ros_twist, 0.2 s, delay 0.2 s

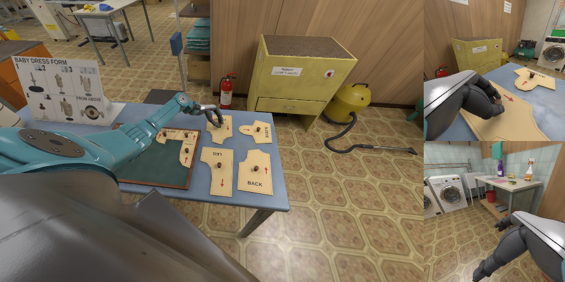R 294 -311 89, 64 -18 -75, -33 -94 -6, 96, tips 15 -12 123, 21 106 124, 4 106 125. L 590 358 27, 7 -66 -75, -100 -9 -1, 11, tips 15 -32 125, 21 -59 126, 4 -58 126. Base. Head 38 50. Camera 126 47 565, 50 39 -77, 61 -79 0

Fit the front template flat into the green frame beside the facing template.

right_twist: {linear: {x: 0.000, y: 0.000, z: 0.000}, angular: {x: 0.00, y: 0.00, z: 0.00}}
right_gripper: {position: 0.096}
right_thumb: {thumb_x: 0.000, thumb_y: 0.000, thumb_z: 0.000}
right_index: {index_x: 0.000, index_y: 0.000, index_z: 0.000}
right_middle: {middle_x: 0.000, middle_y: 0.000, middle_z: 0.000}
left_twist: {linear: {x: -0.001, y: 0.000, z: 0.044}, angular: {x: 0.00, y: 0.00, z: 0.00}}
left_gripper: {position: 0.000}
left_thumb: {thumb_x: -0.002, thumb_y: 0.007, thumb_z: 0.001}
left_index: {index_x: 0.000, index_y: 0.000, index_z: 0.000}
left_middle: {middle_x: 0.000, middle_y: 0.000, middle_z: 0.000}
cmd_vel: {linear: {x: 0.000, y: 0.000}, angular: {z: 0.00}}
head: {pan: 0.00, tilt: 0.00}
